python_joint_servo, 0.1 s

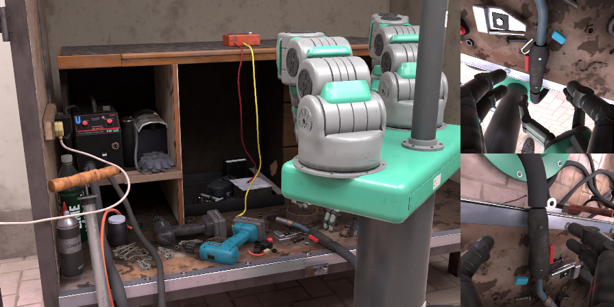R joints 47 27 15 34 -29 -6 -120, 278 -303 468, 13 41 -90, 31 84 43, 95, tips 0 -65 143, 12 47 147, -12 47 147. L joints -36 30 -14 9 8 23 130, 379 -323 533, -23 17 -96, -36 -93 -8, 78, tips 0 48 145, 12 -47 146, -12 -47 146. Camera -379 1138 1164, 58 -77 -27, -80 -60 -2
right.servo_j([0.812, 0.475, 0.265, 0.594, -0.507, -0.111, -2.091])
right.gripper.move(0.095)
right.move_thumb(0.000, -0.065, 0.143)
right.move_index(0.012, 0.047, 0.147)
right.move_middle(-0.012, 0.047, 0.147)
left.servo_j([-0.621, 0.527, -0.247, 0.155, 0.137, 0.400, 2.267])
left.gripper.move(0.078)
left.move_thumb(0.000, 0.048, 0.145)
left.move_index(0.012, -0.047, 0.146)
left.move_middle(-0.012, -0.047, 0.146)

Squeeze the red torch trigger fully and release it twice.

right.servo_j([0.890, 0.442, 0.231, 0.609, -0.470, -0.094, -2.110])
right.gripper.move(0.081)
right.move_thumb(0.000, -0.050, 0.146)
right.move_index(0.012, 0.048, 0.147)
left.servo_j([-0.620, 0.521, -0.247, 0.150, 0.144, 0.413, 2.265])
